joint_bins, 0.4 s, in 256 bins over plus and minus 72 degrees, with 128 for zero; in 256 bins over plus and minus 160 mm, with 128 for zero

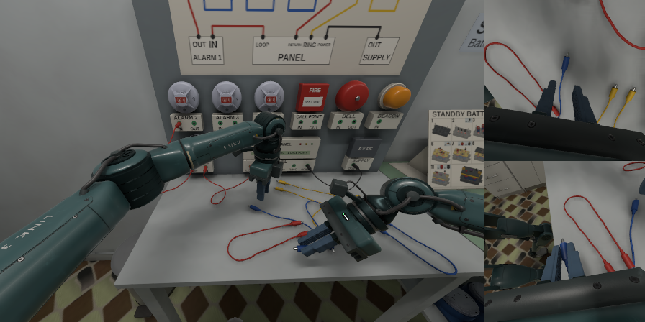R joints 90 77 -96 130 -61 51 -50, 332 -153 75, 0 71 -70, 100 -1 -1, 11. L joints 89 -6 -81 59 -95 98 124, 501 -81 82, -1 0 -100, 86 -51 -1, 28. Torso joints 257. Base. Head -2 31. Camera 119 -3 428, 85 -3 -52, -3 -100 0

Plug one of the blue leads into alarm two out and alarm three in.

128 128 128 128 128 128 128 1 125 131 126 130 126 125 128 66 128 128 128 128 128 128
